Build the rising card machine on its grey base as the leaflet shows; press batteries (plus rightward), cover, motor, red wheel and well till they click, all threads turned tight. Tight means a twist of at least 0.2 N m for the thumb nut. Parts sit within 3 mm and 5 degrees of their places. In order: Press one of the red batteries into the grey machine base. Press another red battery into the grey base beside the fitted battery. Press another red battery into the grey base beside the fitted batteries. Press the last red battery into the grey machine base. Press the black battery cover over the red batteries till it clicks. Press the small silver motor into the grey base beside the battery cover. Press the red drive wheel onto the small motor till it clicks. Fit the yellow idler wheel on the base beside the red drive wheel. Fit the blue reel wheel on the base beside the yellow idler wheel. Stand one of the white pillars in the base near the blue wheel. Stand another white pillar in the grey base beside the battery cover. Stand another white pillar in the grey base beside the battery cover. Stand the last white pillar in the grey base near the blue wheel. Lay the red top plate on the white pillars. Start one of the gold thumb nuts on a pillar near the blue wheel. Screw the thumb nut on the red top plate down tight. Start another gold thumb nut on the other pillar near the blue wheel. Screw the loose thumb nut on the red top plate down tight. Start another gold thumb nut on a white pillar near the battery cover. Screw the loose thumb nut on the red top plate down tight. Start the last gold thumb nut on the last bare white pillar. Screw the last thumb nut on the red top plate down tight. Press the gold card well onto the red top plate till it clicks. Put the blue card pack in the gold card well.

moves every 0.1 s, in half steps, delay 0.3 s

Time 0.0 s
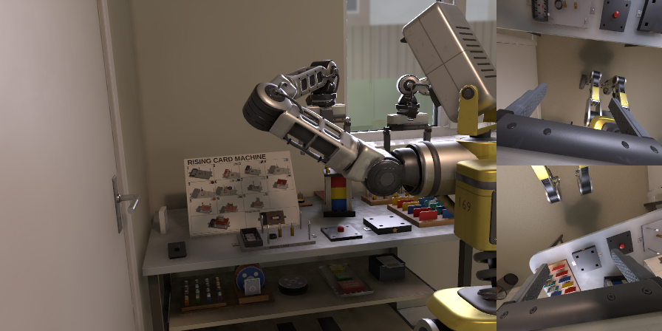C511 R618563575500600500400500497110e686519555 L547551540500600500600500503110e506513483

hold
R500494500 L500494500
R500482500e500482500 L500482500e500482500
R500466500e500464500 L500466500e500464500
R500454500e500456500 L500454500e500456500
R500450500e498456499 L500450500e503454500
R500452500e498456499 L500454500e503456500
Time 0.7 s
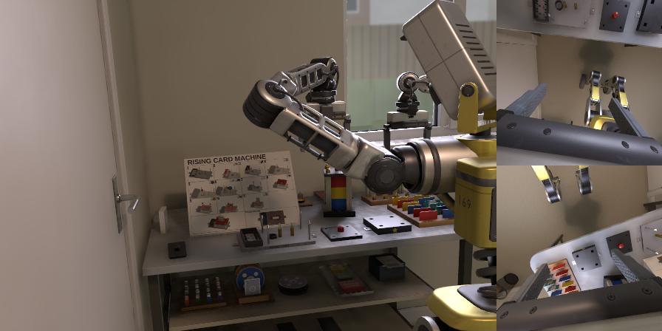C511 R618560575500600500400500497110e686517555 L547547540500600500600500503110e506512483

R500460500e500460500 L500460500e500460500
R500464500e502462501 L500464500e499462502
R500474500e503466503 L500474500e496466502
L500488500
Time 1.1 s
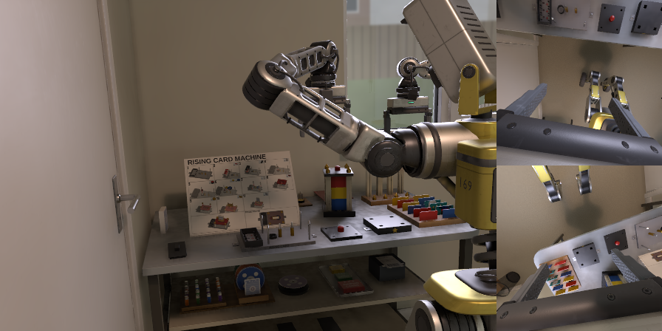C511 R618549575500600500400500497110e686507554 L547537540500600500600500503110e507502483

hold
hold
hold
hold
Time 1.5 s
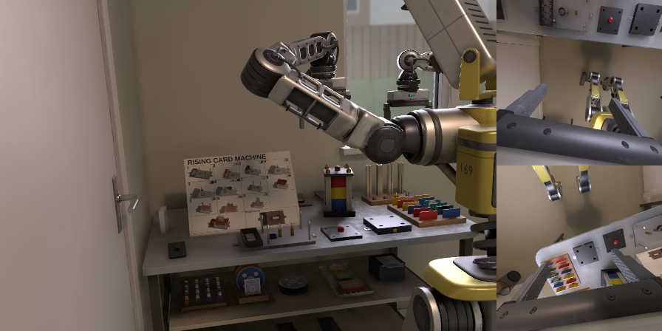C511 R618545575500600500400500497110e686501555 L547533540500600500600500503110e506495483

hold
B501500504
B504500510
B507500517
B509500524
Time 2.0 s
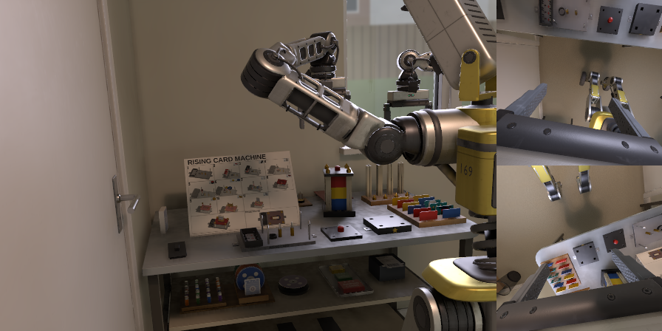C511 R618545575500600500400500497110e686501555 L547532540500600500600500503110e506495483

B511500530
L499500499 B513501536
B515501543
R497500500 B517501549
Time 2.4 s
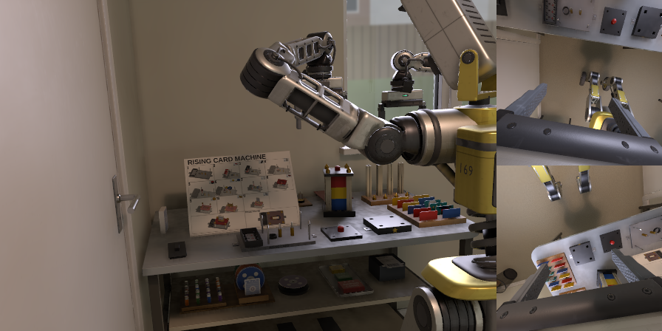C511 R613545578500600500400500492110e682501560 L544532538500600500600500508110e506495480

B519501553
B521501558
B523501563
B525501568
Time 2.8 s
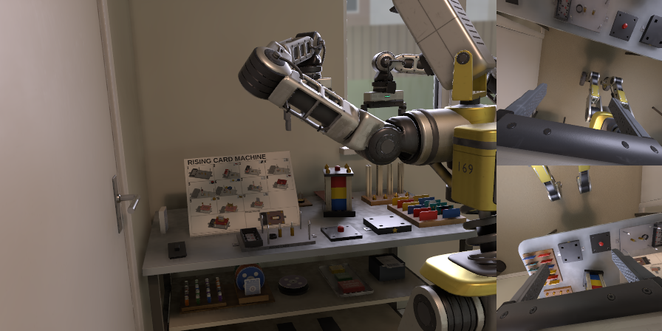C511 R599545582500600500402500479110e670501573 L536532534500600500598500521110e505495471

L499500498 B526502571
B527502574
R497500499 B528502577
B529502580
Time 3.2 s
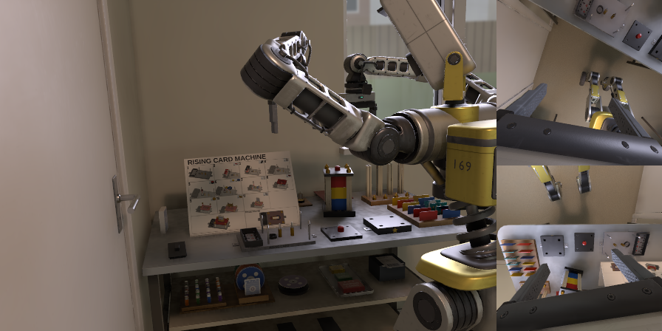C511 R578545585500600500408500461110e649501590 L525532526500600500592500539110e507496458

B529502581
B530502582
B530502583
B530503584
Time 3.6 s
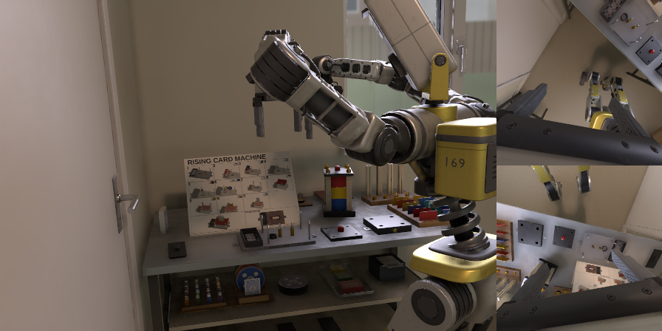C511 R551545583500600500420500440110e619501605 L514532513500600500580500560110e512496443

B530503583
B530502582
B529502580
B528502578
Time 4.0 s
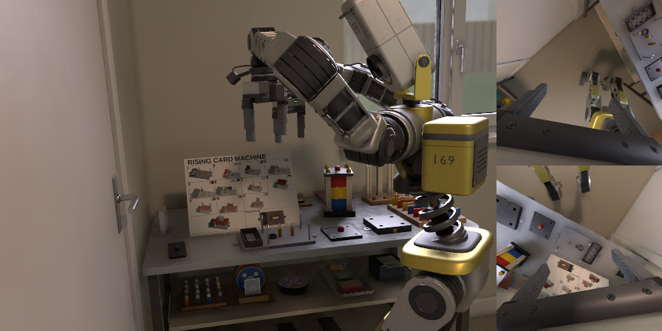C511 R524545574500600500438500422110e584501612 L506532497500600500562500578110e522496429

B527502575
B526502572
B525501569
B523501565
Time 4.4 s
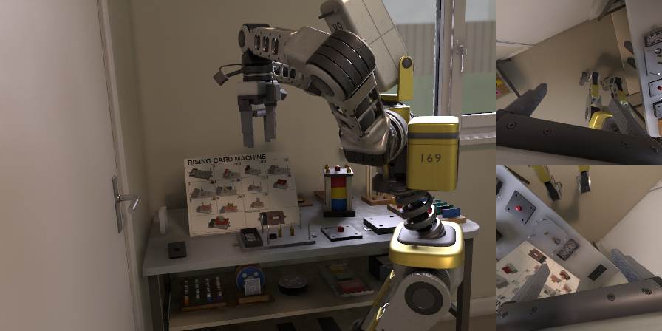C511 R501545558500600500459500409110e549501611 L502532480500600500541500591110e535496417

B522501560
B520501555
B518501550
R501500503 B516501545
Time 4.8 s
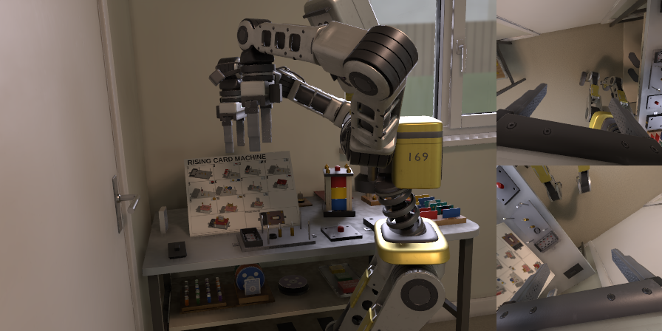C511 R484545541500600500479500402110e521501602 L502532464500600500521500598110e547496411

B514501539
L499500502 B512500532
B510500526
B507500520
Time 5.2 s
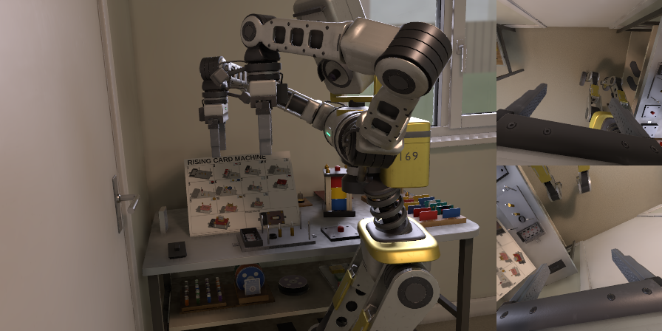C511 R475545526500600500495500400110e501501593 L505532453500600500505500600110e558496407

B504500513
R502498501 L500500500 B502500506
hold
hold
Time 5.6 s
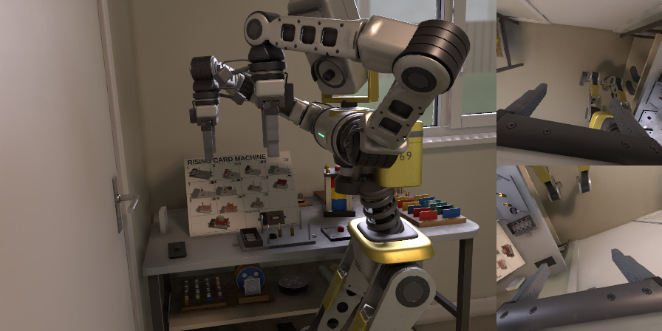C511 R470545518500600500503500400110e491501586 L506532448500600500497500600110e563495407

hold
hold
E491502
E470507
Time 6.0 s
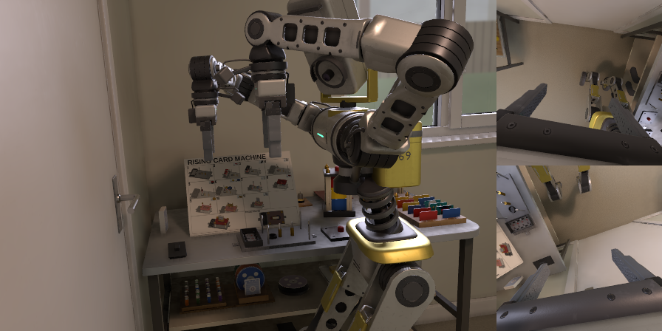C511 R470545517500600500504500400110e490501586 L507532447500600500496500600110e564495406

E441514
E409522
E381529
E360534
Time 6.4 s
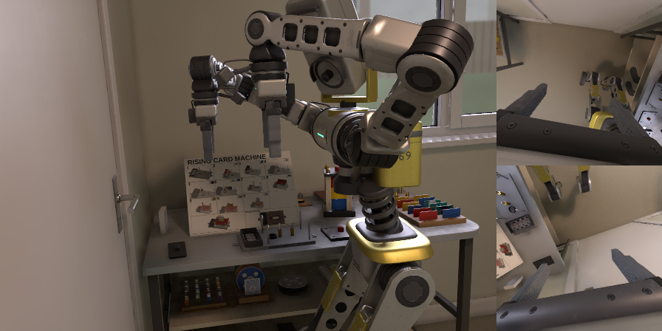C511 R470545517500600500504500400110e490501586 L507532447500600500496500600110e564495406

E347537
E343537
E348536
E362533
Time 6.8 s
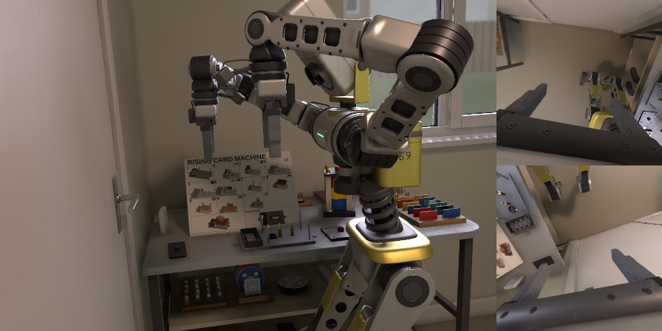C511 R470545517500600500504500400110e490501586 L507532447500600500496500600110e564495406

E384528
E413521
E446513
hold
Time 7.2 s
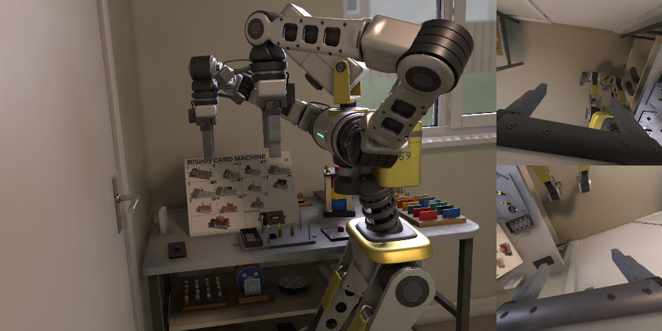C511 R470545517500600500504500400110e490501586 L507532447500600500496500600110e564495406

hold
hold
hold
hold
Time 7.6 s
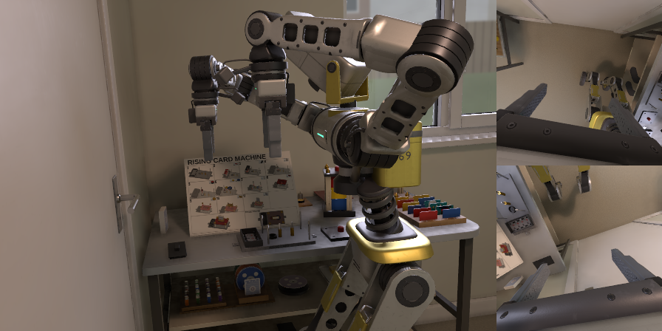C511 R470545517500600500504500400110e490501586 L507532447500600500496500600110e564495406

hold
R499494520499508501500
R502488545497516503500
R502488581497524506500
R501494609496530507460
R504498623497536508460e544504619
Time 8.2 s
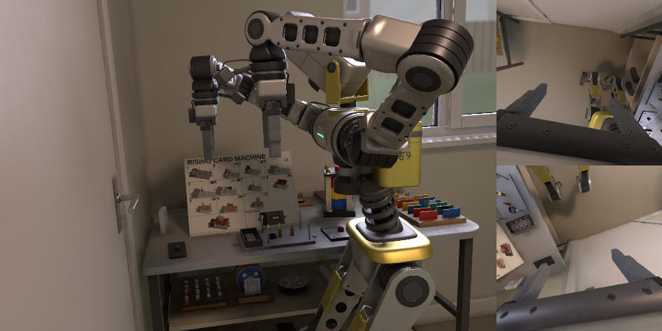C511 R470544519500600500502500400110e490501588 L507533447500600500496500600110e564495406

R505500627497538511460e556508617
R508500628497536511460e562518612
R509500629498536510460e568526604
R509500629501538510488e571528590
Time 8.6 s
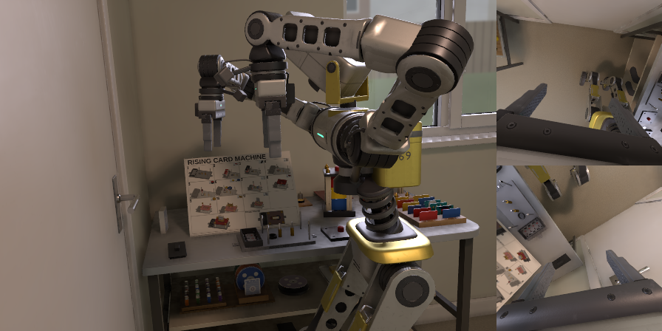C511 R471543541494600497480496402077e497501609 L506533447500600500496500600110e564495406

R514500628505538509500e574530578
R516498628505538509500
R521498629504538510500
R525500628503538511500
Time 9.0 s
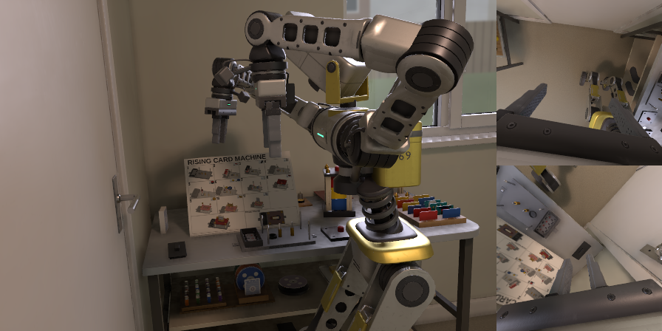C511 R473543569485599498454491412026e512506633 L507532447500600500496500600110e564495406

R528500625502538514500
R532498624501538516500
R538498624500538517500
R541498624499538520500
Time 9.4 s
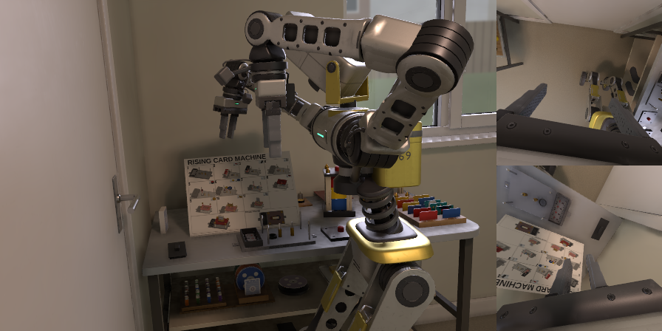C511 R477543597477597506431488429026e529517647 L507532447500600500496500600110e564495406

R545500623499538520500
R548500617501536516500
R551498615503536511500e572542495
R555498616503538509500e577526491
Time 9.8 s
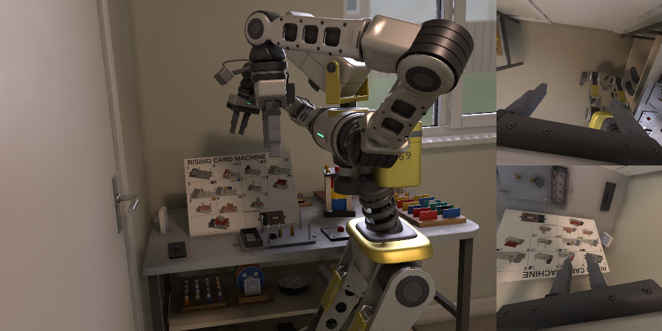C511 R485543624467594513416477451026e549533654 L507532447500600500496500600110e564495406

R558500616501538507500e581512487
R562500615501536507500e580498482
R563498613501536507500e581484478
R565498612500536506500e583468474
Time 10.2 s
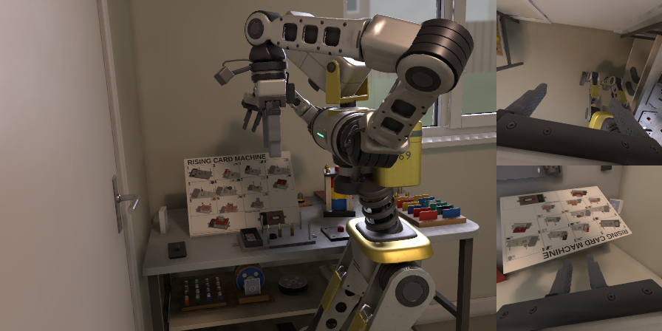C511 R496543649463590523408468476026e567543654 L506532447500600500496500600110e564495406

R566502611498536504500e577452471
R561530599497536506500e564466469
R552564583493536504500
R538596560480536497500
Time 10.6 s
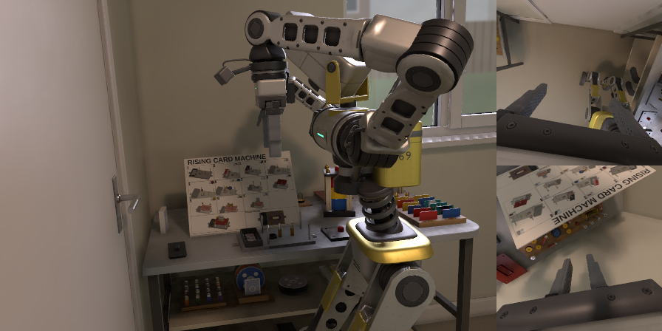C511 R510543674466588532407463502026e585540649 L507532447500600500496500600110e564495406

R524616540466538485500
R516626526460538478500e464496523
R511626517460538478500e451502527
R507626513465538481500e450506526
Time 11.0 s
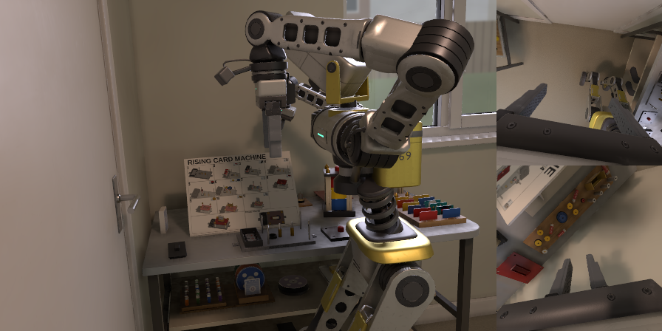C511 R522556692474591533412464530026e594536644 L507532447500600500496500600110e564495406

R505626509472536485500e453510520 Le499502501
R504626507482530492500e464514512
R503626506493520498500e477516508 Le499496499
R503618503499510501500e479514507
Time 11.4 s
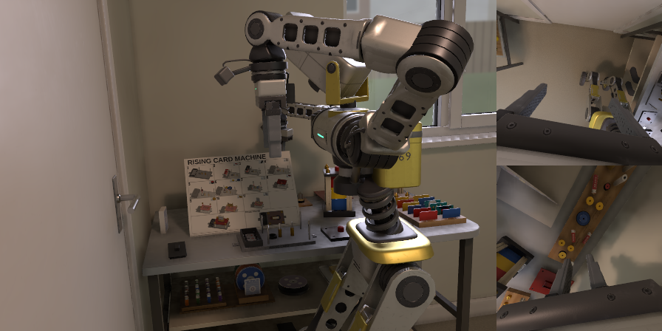C511 R525584697496600508422491562026e585536649 L507533447500600500496500600110e564496407

R501608501e480514505
R500586500e480512505
R500560500e480510505
R499530501e489506503
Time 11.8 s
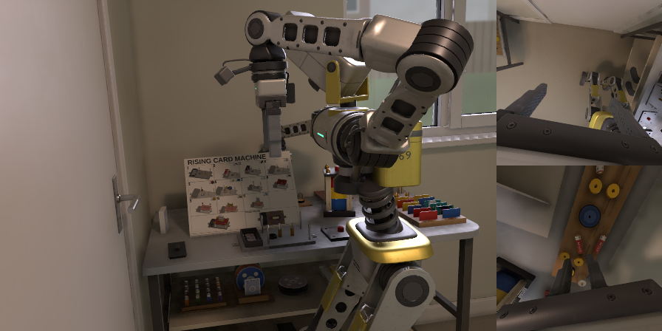C511 R526611698500600500433500574026e578539651 L507532447500600500496500600110e563495406

Re496502501
hold
hold
R497512497
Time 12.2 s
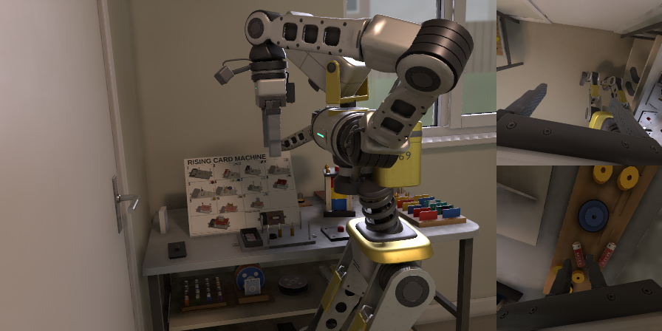C511 R526625698500600500433500574026e574541652 L507532447500600500496500600110e563495406

R494524494
R496526496500502500500
R500522500
R500512500
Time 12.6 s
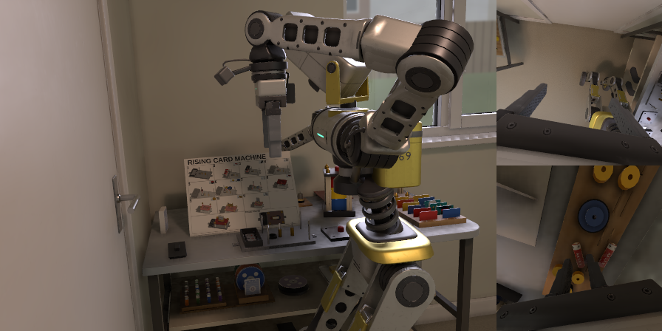C511 R526626698499600500433500574026e573541652 L507532447500600500496500600110e563495406

R500504500
hold
R500500500500500500474
hold
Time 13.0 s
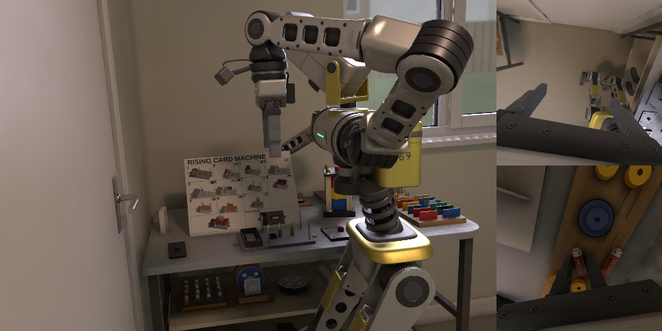C511 R525631698500600500434500575026e571542653 L507532447500600500496500600110e563496406

hold
hold
hold
hold
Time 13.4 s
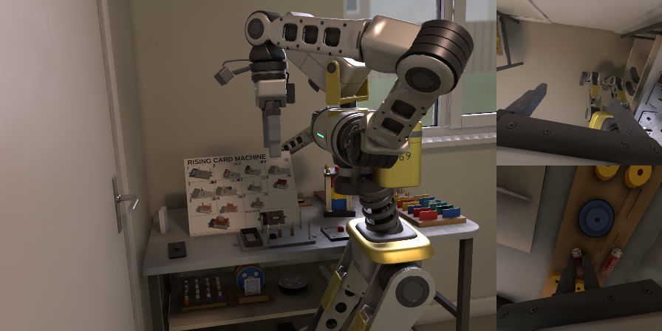C511 R525631698499600500433500575013e571542653 L507532447500600500496500600110e563496406

R500476500
R500448500
R501416499e533490494
R500390500499496499500e537490490
R499376499499482499500e530486491
R499372496501466499500e521488493
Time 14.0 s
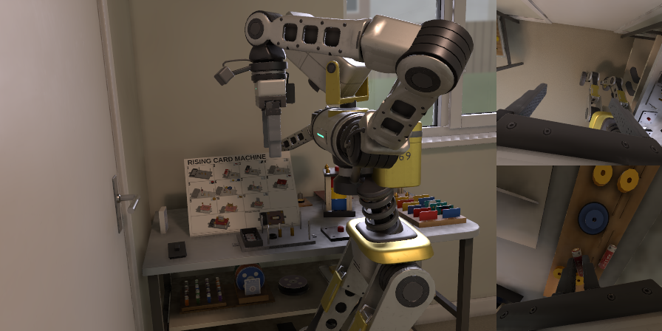C511 R525623697499600500433500575013e573541652 L507532447500600500496500600110e563495406

R496370490506454503500
R495372483511450509500
R491374470521448516500e546496481
R484380457528448523500e557506473
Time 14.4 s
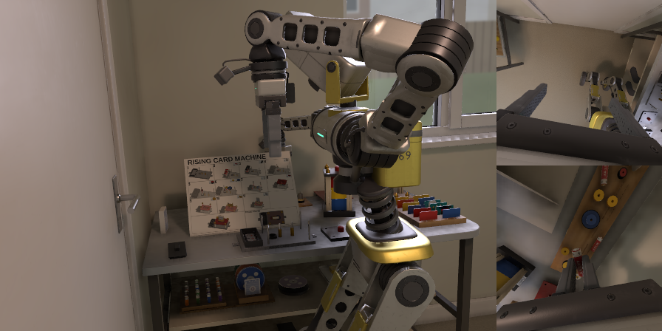C511 R525596697499600501421498562013e580538651 L507532447500600500496500600110e563495406

R478394436528450526500e552514473
R470412416523450522500e536516480
R462444396514448515500e519510488
R456472381506448506500e501512499
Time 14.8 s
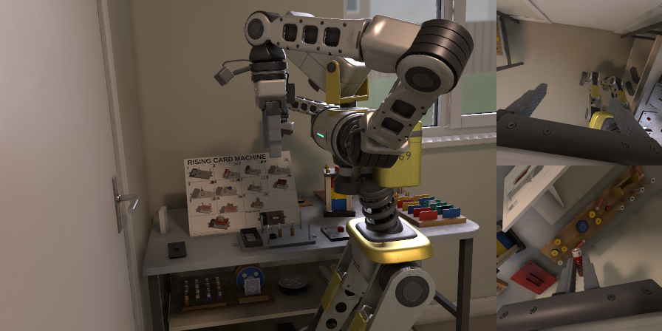C511 R522569689482597515406479526013e590537646 L507533447500600500496500600110e563495406

R454490376503448503500
R452498374500446500500
R454500373495446491500
R454502373495448483500e427484536
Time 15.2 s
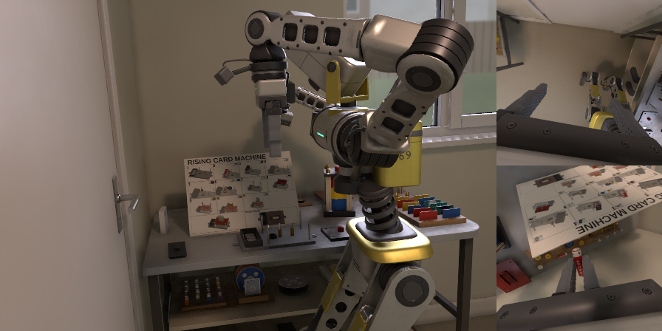C511 R514558666467593516406469487013e595539643 L507533447500600500496500600110e563495406

R454502373498448480500e404486541
R454506373498448480500
R457524379501448480500
R461548389503448480500
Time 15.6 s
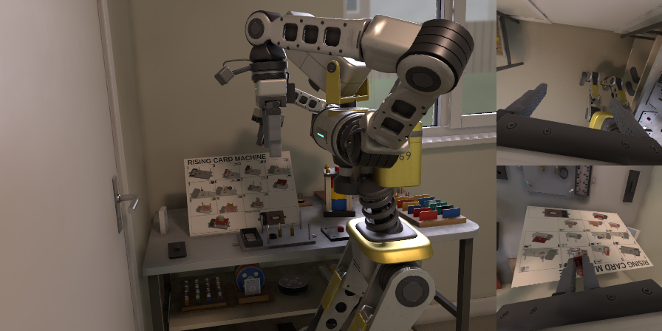C511 R504558639472596502416476452013e586538648 L507532447500600500496500600110e563495406

R468578409505448482500
R475602430506448483500
R483618450507448485500
R485624464507450487500
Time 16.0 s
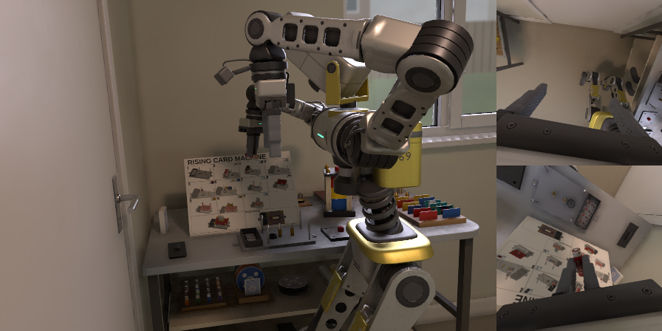C511 R495565614488599496438489422013e561534655 L507532447500600500496500600110e563496407

R489628477506450494500
R493630484501450499500
R497624491500450500500
R497614497501454501500e475520494
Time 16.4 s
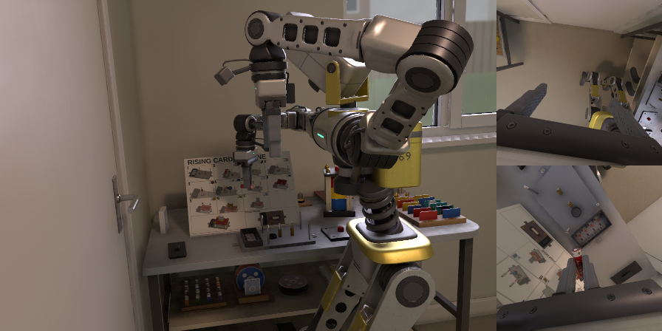C511 R492591603500600500472500404013e545536654 L506532447500600500496500600110e564496407

R500588500501466501500e480516494
R500558500499478501500e489510497
R501530501499488501500
R499508501
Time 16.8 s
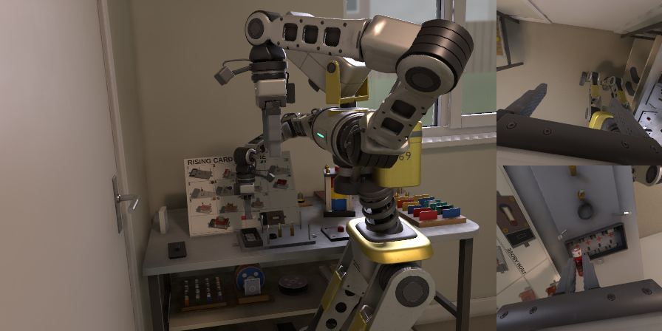C511 R491617601500600500507500400013e538541652 L507532447500600500496500600110e563495406

hold
R500500500
hold
R500506503
R500510503
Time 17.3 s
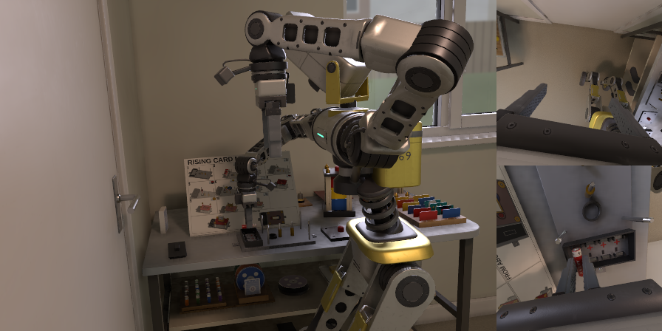C511 R491623601500600500515500401013e537543652 L507532447500600500496500600110e563495406

R500512500
R500510500
R497506500
hold
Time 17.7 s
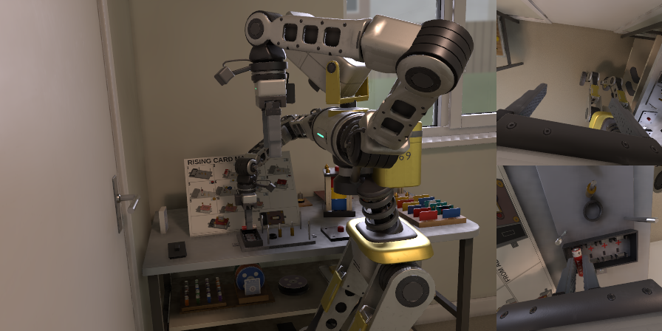C511 R491624602500600500515500401013e536543652 L507532447500600500496500600110e563495406

R497504500
R500510500
R500516500
R500518500
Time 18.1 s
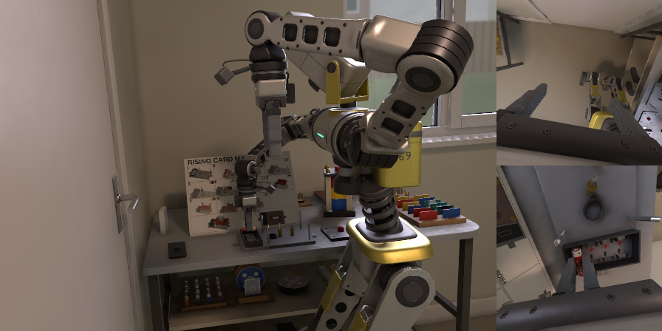C511 R491626602500600500515500401013e536544652 L507532447500600500496500600110e563495406

R499518499
R500520500
R500514500
R500514500
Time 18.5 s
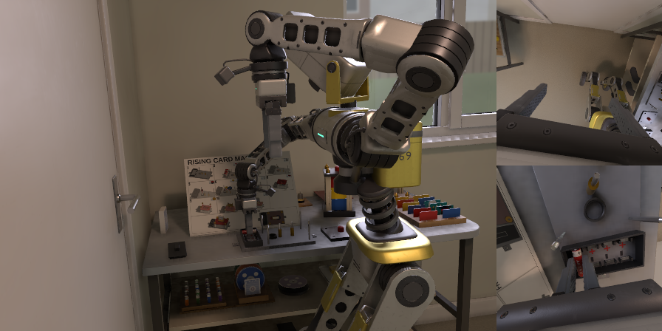C511 R491629602500600500515500401013e535545651 L507532447500600500496500600110e563495406

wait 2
R500504500
R500498500
R500496500
hold
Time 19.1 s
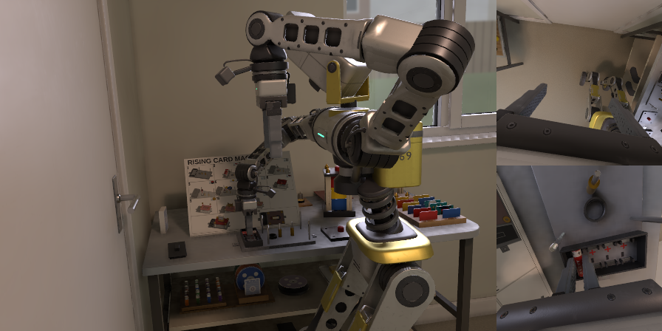C511 R491629602500600500515500401013e535545651 L507533447500600500496500600110e563495406

hold
R500496500500500500510
R500496500500500500504
R500492500
R499474501
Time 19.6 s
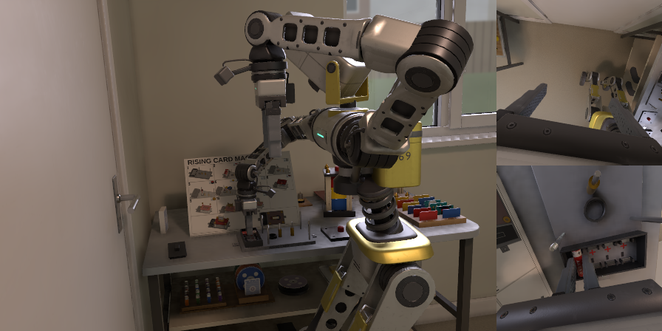C511 R491629602500600500515500401013e535545651 L506532447500600500496500600110e563495406

R500448500500506500500
R501414501500532500500
R503388506500562500500
R504376510500578500500
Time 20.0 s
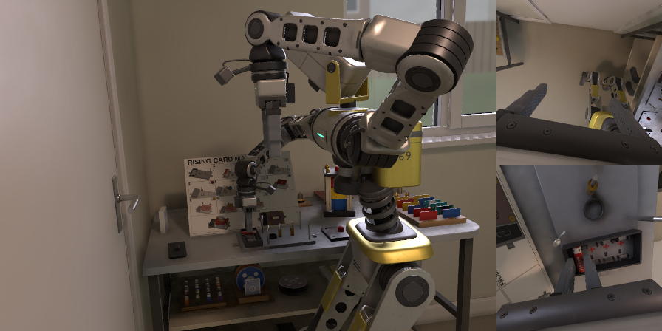C511 R491625602500600500514500401017e536544651 L506532447500600500496500600110e563495406

R505372514499582499509
R507372521496582501500
R508374531493580507500
R512380544490580512500
